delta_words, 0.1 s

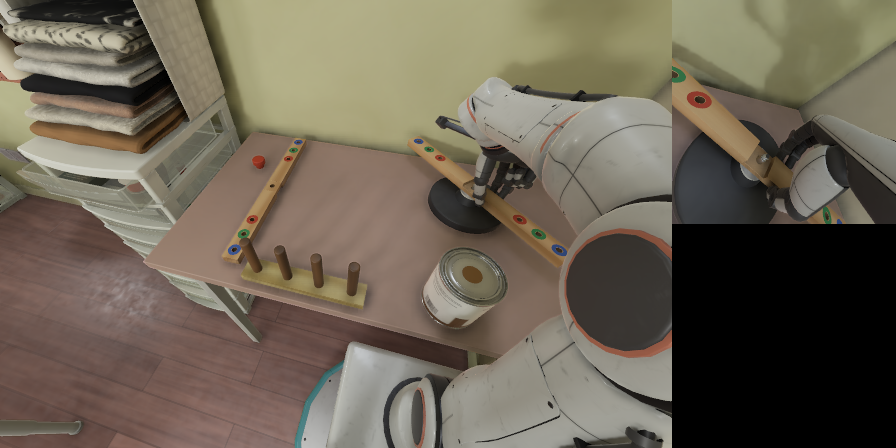R 409 474 480, 12 98 -16, 87 -3 50, 42, tips 23 34 177, 34 98 178, 8 97 178, -15 61 80, -31 59 72. Camera 558, 0 78 63, 100 0 0

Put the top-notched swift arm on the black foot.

R right 0 open 13t499492500i500508500m500508500r500498506l500499502
